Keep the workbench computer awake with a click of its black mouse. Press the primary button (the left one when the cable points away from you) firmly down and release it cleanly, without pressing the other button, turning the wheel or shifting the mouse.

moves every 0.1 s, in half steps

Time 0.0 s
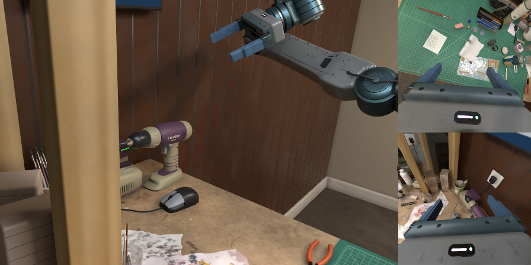C520 R515519446413546481468477592110e557518543 L682559299460585466414478546110e793517331

R502498502500500500473 L502498502
R496512496498502496500
R485534488493506493460
R471562477489510487460
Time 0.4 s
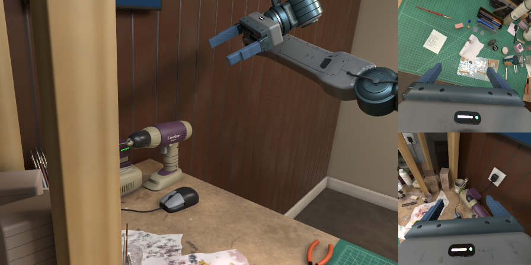C520 R513523444414548482469480593093e556518542 L682559299460585466414478546110e793517331

R463586470486512483460
R458602466484514480460
R458610468482516480460
R459614470482518480460
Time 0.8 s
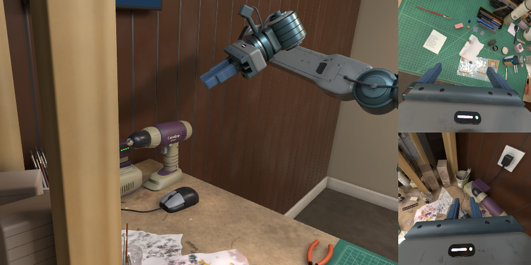C520 R505541438419556484476492597013e549522537 L682559299461586466414478546110e793516331

R463616472484518480476
R465616476486516481500
R469616477486516481500
R472620479486516481500
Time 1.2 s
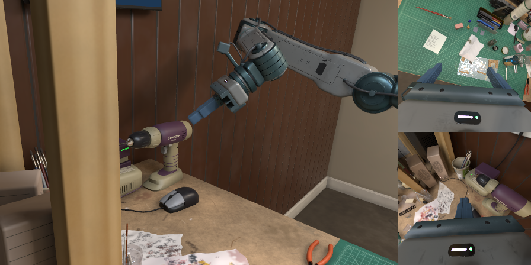C520 R499562434424564487486503599000e546516531 L682559299460585466414478546110e793517331

R472622483486514483500
R476624486488514483500
R479624490488512483500
R483618492490512485500
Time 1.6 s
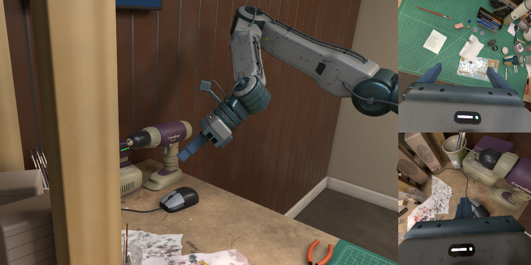C520 R494584431430570489496512599000e542508521 L682559299461585466414478546110e793517331

R487610493491510487500
R494592497493506489500
R496574500495504492500
R500550502497502494500
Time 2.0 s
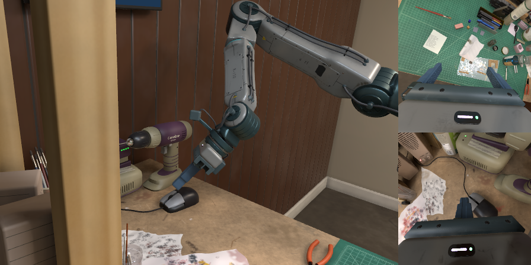C520 R492601430434574489500516599000e537505510 L682559299461585466414478546110e793517331

R500528504
hold
R502502502
hold
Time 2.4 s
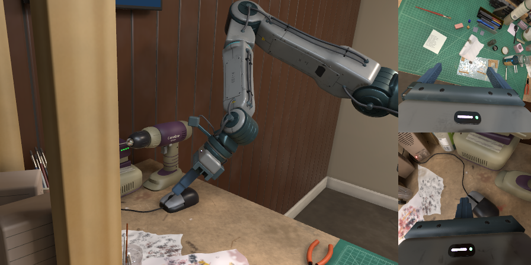C520 R492603430434575489501516599000e536505507 L682559299461585466414478546110e793517331

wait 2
R500496502
R498498500
R492504499
R485510496
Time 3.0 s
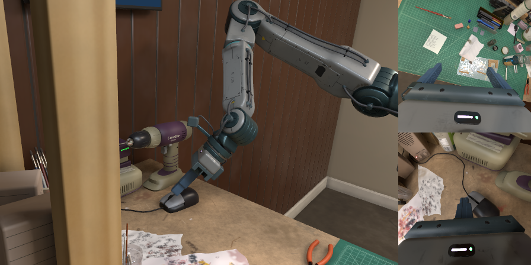C520 R492604430434575489501516599000e536505505 L682559299461585466414478546110e793517331

R483518496
R488520497
R494520499
R498516500
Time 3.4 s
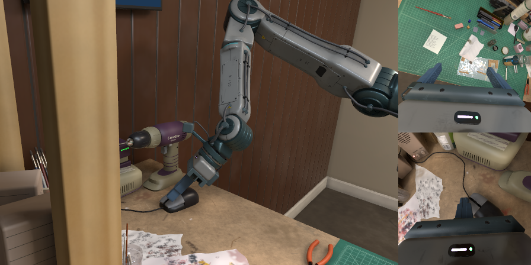C520 R489607429434575489501516599000e534503500 L682559299461585466414478546110e793517331

R500512502
R502510502
R502508502
R502508502
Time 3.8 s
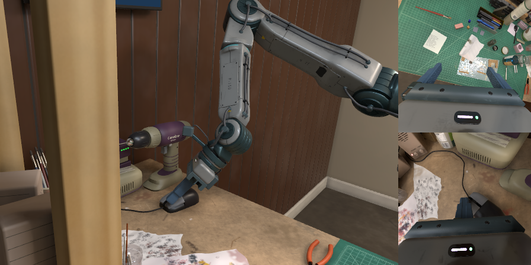C520 R489609429434574489501516599000e533503498 L682559299460585466414478546110e793517331

hold
hold
R500494502
R502478502498500498522
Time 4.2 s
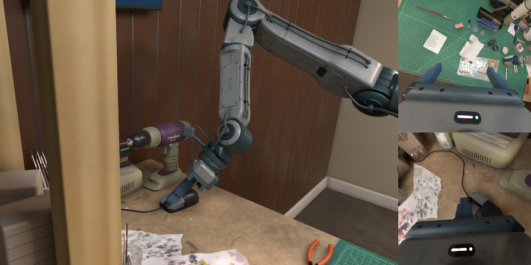C520 R489609429434574489501516599000e533503498 L682559299460585466414478546110e793517331

R504452502
R511428505500500498540
R525406507500500500540
R541398508500500500540
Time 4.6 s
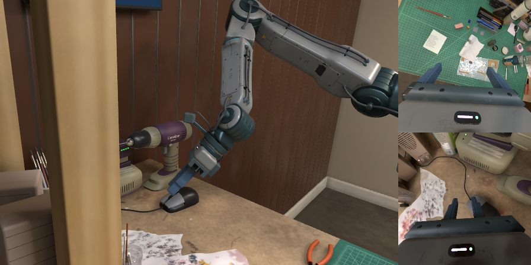C520 R490599429435575489501516599040e537504508 L682559299461585466414478546110e793517331

R551406510500500500540
R551422510500500500540
R539448508500500500530
R525470505
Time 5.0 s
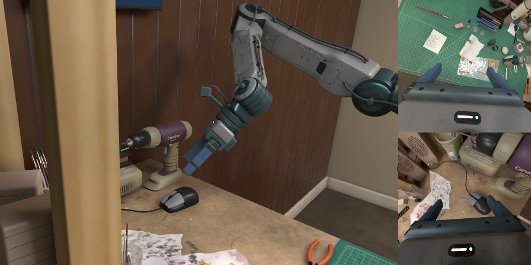C520 R499585431435575488501516599110e542507520 L682559299460585466414478546110e793517331

hold
hold
hold
hold
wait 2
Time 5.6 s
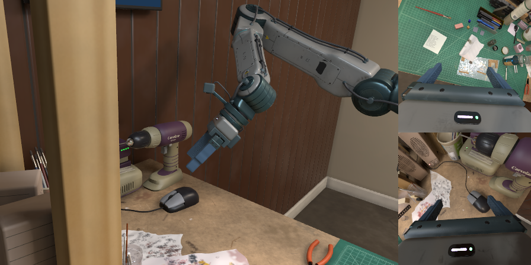C520 R500583431434575489501516599110e542507520 L682559299461585466414478546110e793516331

hold
R502496504
hold
hold
hold
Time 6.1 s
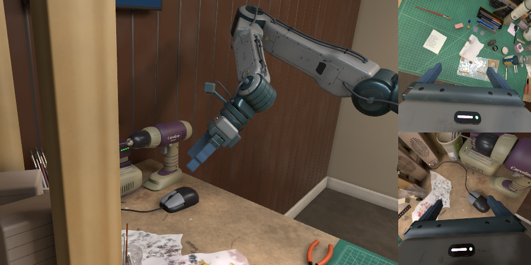C520 R500583431434575489501516599110e542508521 L682559299461585466414478546110e793517331

hold
hold
hold
hold
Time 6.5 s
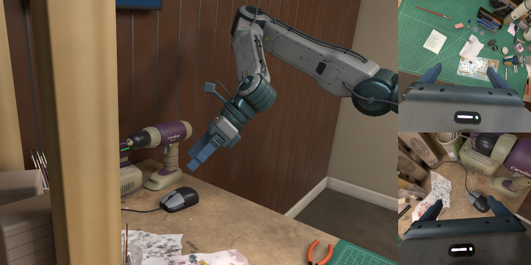C520 R500583431434575489501516599110e542508521 L682559299461585466414478546110e793517331

hold
hold
hold
hold
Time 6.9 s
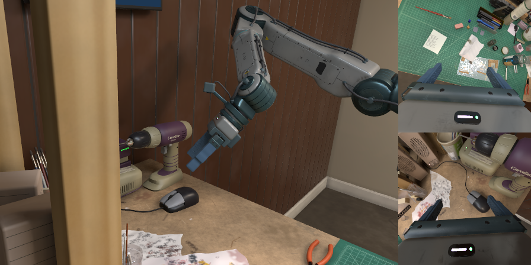C520 R500583431434575489501516599110e542508521 L682559299461585466414478546110e793517331

done
